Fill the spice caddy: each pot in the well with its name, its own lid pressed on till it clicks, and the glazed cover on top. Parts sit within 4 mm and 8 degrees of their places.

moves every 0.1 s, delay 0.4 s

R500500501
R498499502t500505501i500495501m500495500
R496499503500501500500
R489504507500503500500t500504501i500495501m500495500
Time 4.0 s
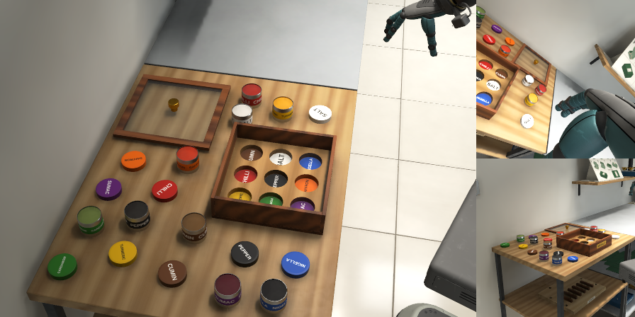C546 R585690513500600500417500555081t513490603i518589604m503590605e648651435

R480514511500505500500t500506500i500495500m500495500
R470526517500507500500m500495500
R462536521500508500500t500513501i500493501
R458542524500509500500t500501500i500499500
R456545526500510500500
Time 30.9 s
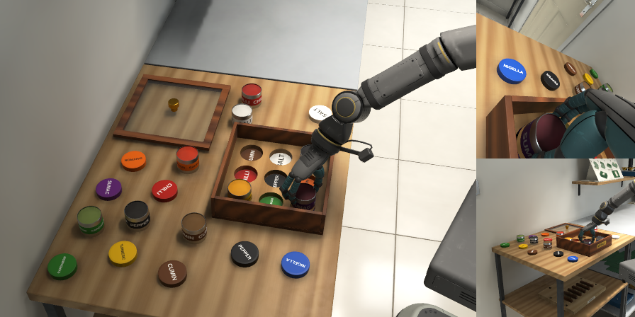C546 R531754467501600499412500453045t512510605i518567606m503567605e617662477

hold
R500499501t501517497i500489498m501494499
R500498501t500506500i500496500m500498500
Rt500499500i500501500m500501500
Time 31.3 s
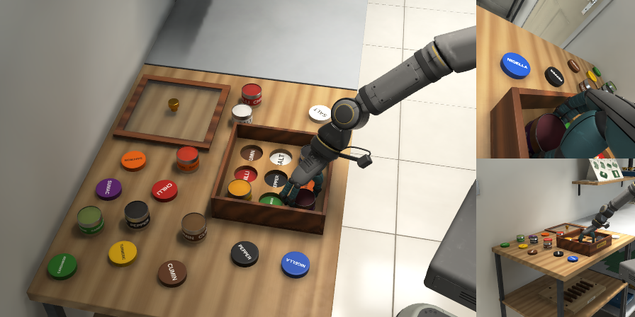C546 R531757467501600499412500453045t512510605i518567605m503567605e615663479

R500497501t500499500i500502500
R500495500t500499500i500502500m500502500
R500491500t500498500i500502500m500502500
R500481500t500495500i500506500m500506500
R500471501t501490500i500511500m500511500
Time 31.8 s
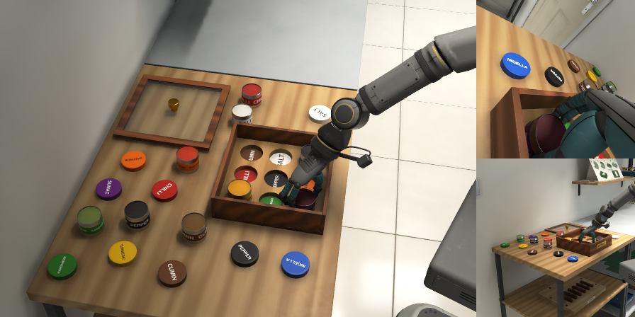C546 R531757467501600499412500453047t512508605i518568606m503568605e615663479

R500465501t501492500
R501465501
R501475500
hold
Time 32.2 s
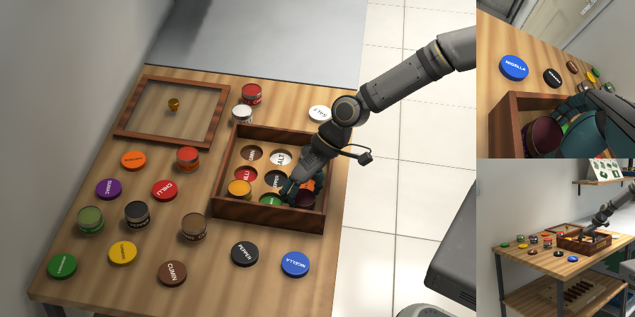C546 R531756467501600499412500453051t512506605i518570606m503570605e616662478

hold
hold
hold
B501500501
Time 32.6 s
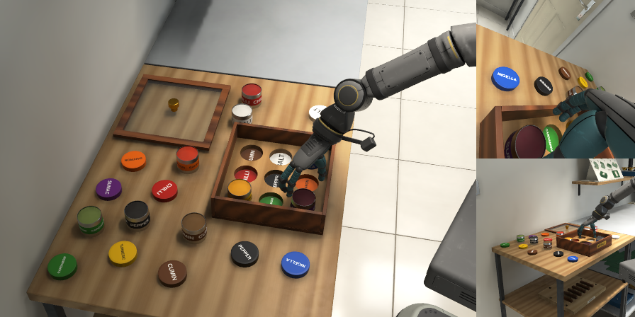C546 R532744467501600499412500453070t512498605i518581606m503580605e620658473

B507502507
B519505519
B533510534
R497501501 B545514547
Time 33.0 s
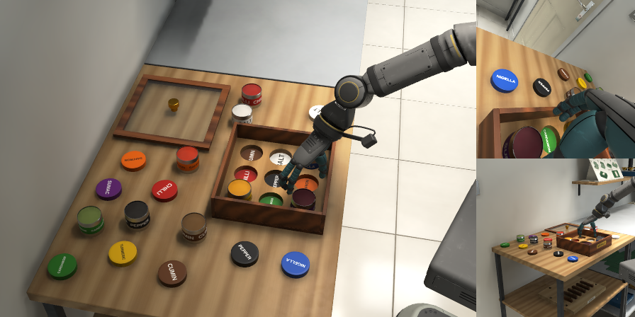C546 R532743467501600499412500453070t512497605i518581606m503580605e620658472

B554517556
B559518562
B561519564
B560519563
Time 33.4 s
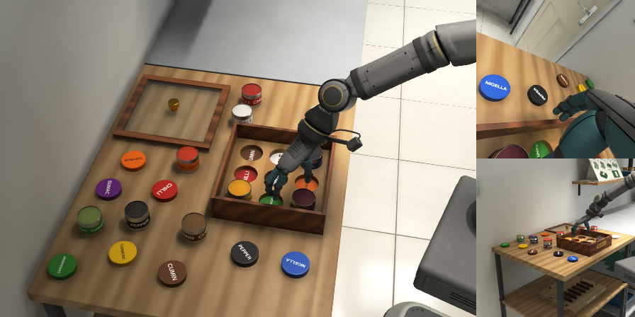C546 R521743462501600499415500447070t512497605i518581606m503580605e612658473

B555518558
B547515550
B536511538
B523507524
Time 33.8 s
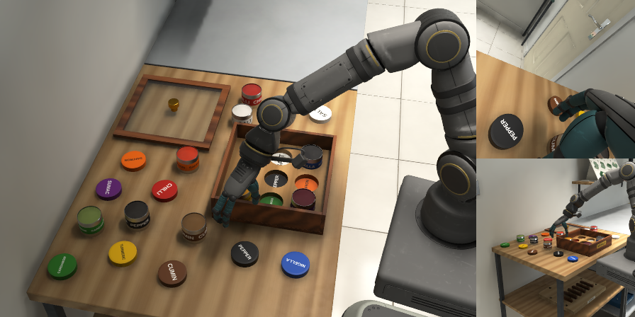C546 R494743445501600499426500433070t512497605i518581606m503580605e583658472

B510503510
hold
hold
hold
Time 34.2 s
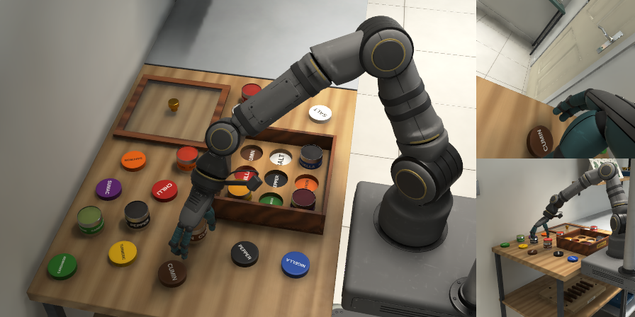C546 R477743430501600500435501424070t512498605i518581606m503580605e558658466

hold
R497497503i500501500
R494495506500501500500t500505501i500497501m500498500
R486497515500504500500t500501500i500499500m500499500
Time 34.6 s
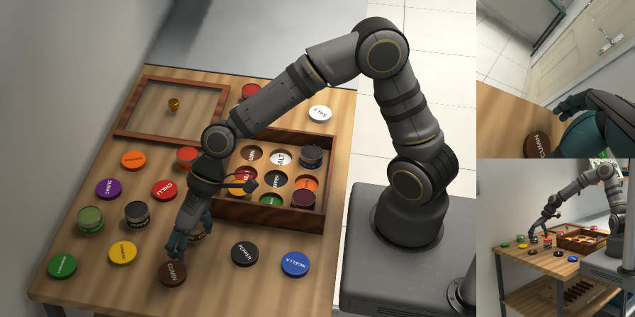C546 R475743428501600500436500423070t512498605i518581606m503580605e555658466

R477502524500506500500t500506501i500496501m500498500
R467507534500509500500t500513501i500492501m500496500
R460510541500510500500t501520500i499487501m500493500
R456512545500511501500t501517499i499489500
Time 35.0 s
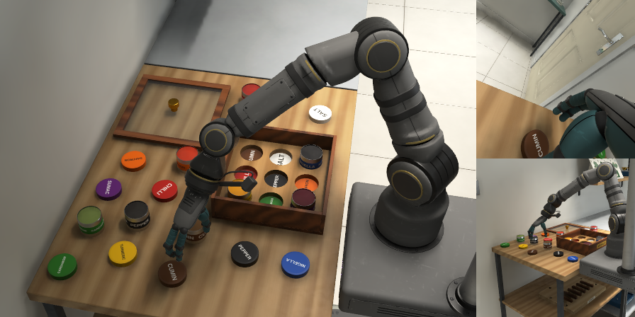C546 R474742429501600500436500424068t513499605i518580606m503580605e555658466

R454513547501512501500t500489498i500507498m500504500
R454513547501512501500
R455514546501512501500
R460514541501510501500
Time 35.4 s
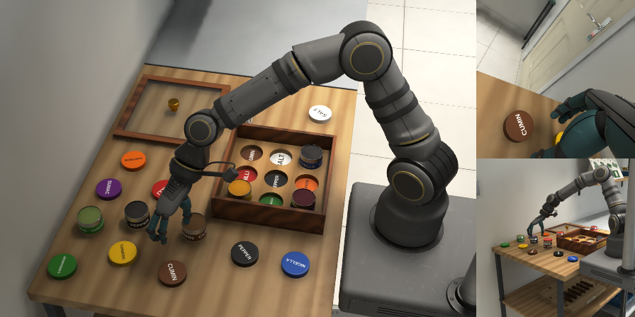C546 R464744439501600499429500430047t513513606i517570607m503575605e550661469

R467515534500509501500t500497500
R478515523
R487513514
R494509507
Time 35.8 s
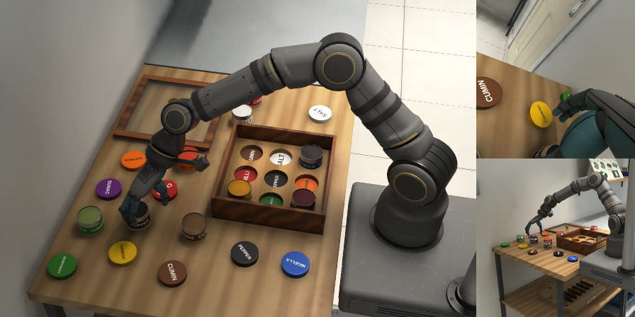C546 R451748452501600500421500438065t513502605i518578605m503579605e541670472

R497505503501501500500
hold
R500500500
hold
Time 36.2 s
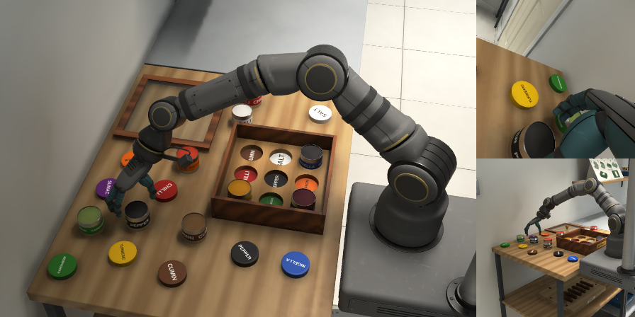C546 R442753461500600499417500444069t513499604i518579605m503580605e535677474

hold
hold
hold
R500500499
hold
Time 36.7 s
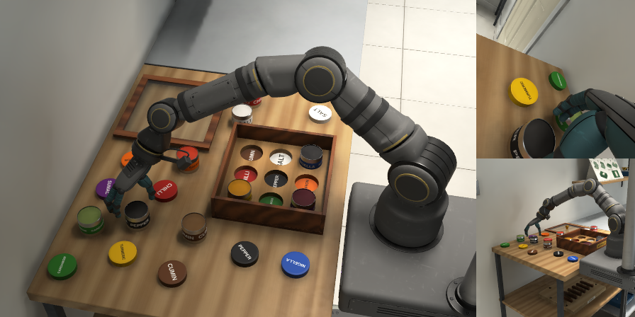C546 R442754461500600500416501445068t513499605i518579605m503580605e535678474

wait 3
R500509500t500505500i500494500m500495500
R500518500
R501520500i500494500
R500514500t500505500i500494500m500495500
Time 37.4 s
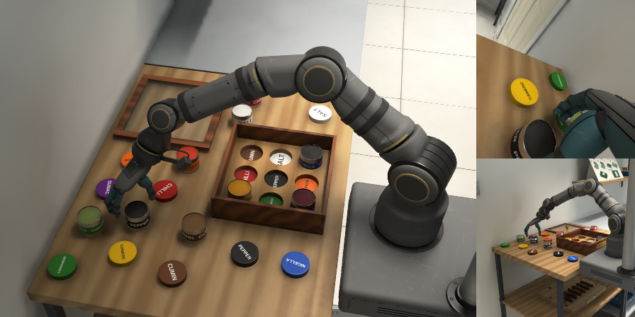C546 R442754461500600500416501445068t513499605i518579605m503580605e535678474

Rt500505500i500494500m500495500
Ri500494500m500495500
Rt500504500i500494500m500495500
Rt500499500i500499500m500495500
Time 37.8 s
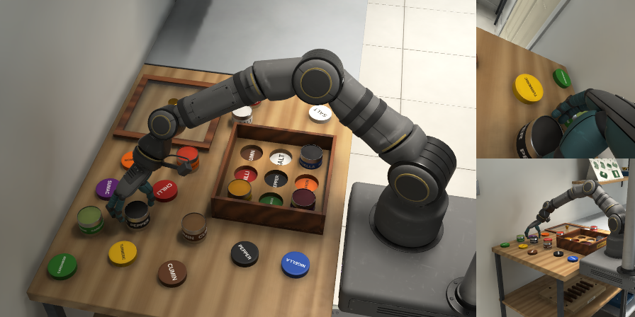C546 R442759461501600500416501445059t513503605i518573605m503575605e534680475

Rm500495500
Ri500501500m500495500
Rt500508500i500495500m500499500
Rt501517499i500490499m500497499
Rt501524497i500486498m500495498
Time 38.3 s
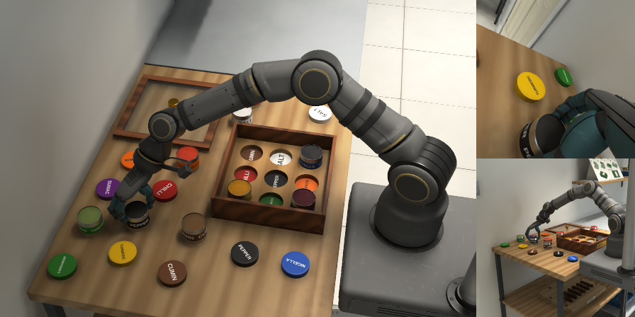C546 R442760461500600500416501445049t513506605i518568605m503568605e533681475

Rt501522497
R501496500t501522497i499485498m501492499
R501490500
R502480501
R504469502m500492498
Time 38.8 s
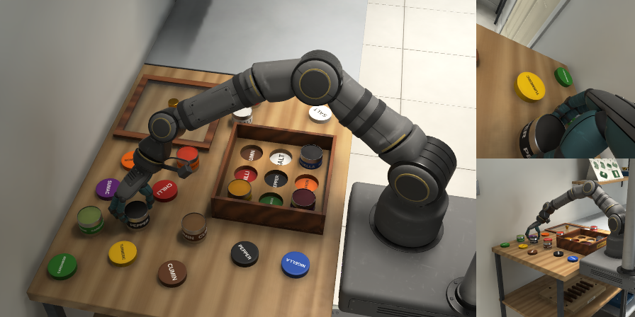C546 R442760461500600500416501445046t513508605i518567605m503566605e533681475

R512459505
R523453509
R537457514
R549467518
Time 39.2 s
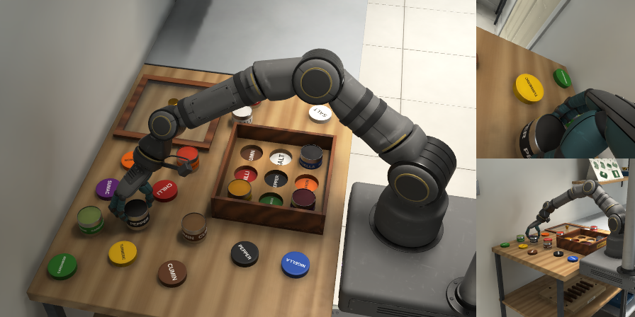C546 R442758461500600500416501445045t512508605i518566605m504566606e534680475

R557480521
R562489522
R564495523
R565497523
